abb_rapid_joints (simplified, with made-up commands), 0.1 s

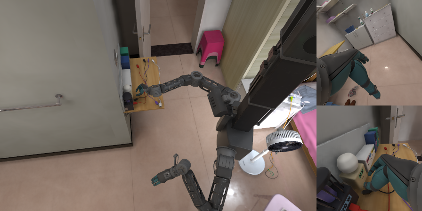R joints 86 28 -78 75 35 -79 129, 774 -173 880, 60 30 -74, 41 -91 -3, 13, tips 15 27 124, 15 67 125, 6 44 74, -10 40 66. L joints -5 73 30 139 52 -104 72, 415 422 899, 17 -1 -99, -74 -66 -12, 96, tips 15 12 123, 21 -106 124, 4 -106 125, -13 -107 122. Torso joints 114. Base. Camera 371 719 2357, 12 -48 -87, -96 -27 1
T_ROB_R: MoveAbsJ [85.6,27.7,-78.3,75.0,34.7,-78.9,128.7], v10, fine, tool0;
T_ROB_R: g_MoveTo 13.0;
T_ROB_R: Set_thumb [15.5,27.3,124.1];
T_ROB_R: Set_index [15.0,66.9,125.4];
T_ROB_R: Set_middle [6.3,43.6,73.6];
T_ROB_R: Set_ring [-9.9,39.8,66.0];
T_ROB_L: MoveAbsJ [-5.4,72.6,30.4,139.1,52.1,-103.6,72.1], v10, fine, tool0;
T_ROB_L: g_MoveTo 96.0;
T_ROB_L: Set_thumb [15.0,12.0,123.1];
T_ROB_L: Set_index [21.1,-105.6,124.2];
T_ROB_L: Set_middle [4.0,-106.2,125.3];
T_ROB_L: Set_ring [-12.6,-106.9,121.5];
Set_torso [114.1];
Set_base [0.0,0.0,0.0];

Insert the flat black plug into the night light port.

T_ROB_R: MoveAbsJ [85.2,28.4,-78.2,76.2,34.5,-78.4,129.0], v50, fine, tool0;
T_ROB_R: Set_thumb [15.3,27.5,124.1];
T_ROB_R: Set_index [14.6,67.2,125.1];
T_ROB_R: Set_middle [6.2,43.8,73.8];
T_ROB_R: Set_ring [-9.9,39.8,66.1];
